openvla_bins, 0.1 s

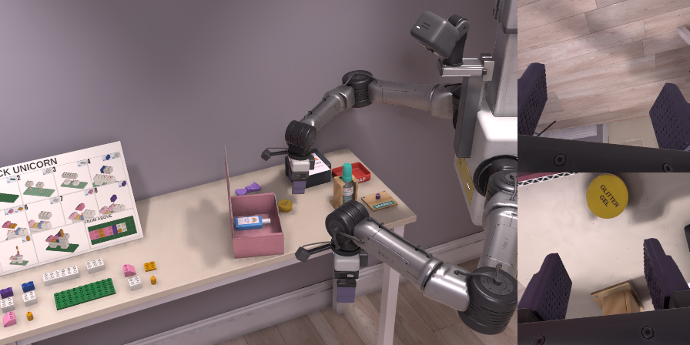R 117 33 2094, -4 84 54, -10 -54 83, 66. L 198 250 1551, 4 83 55, 7 -55 83, 94. Base. Camera 1281, -4 -84 -55

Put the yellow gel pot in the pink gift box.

131 127 130 128 128 129 180 128 128 128 128 128 128 255 128 128 128
